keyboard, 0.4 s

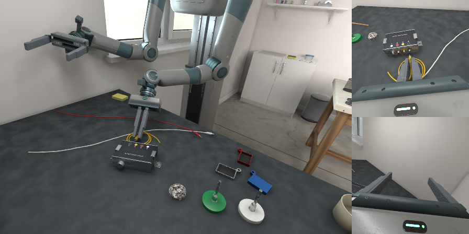R -430 168 674, -6 7 -100, -99 -17 5, 128. L -114 449 601, -11 66 -74, -99 0 16, 10. Camera 482, 5 50 86, 100 -9 0

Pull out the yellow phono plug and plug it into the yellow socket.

L> d15 s11 x9
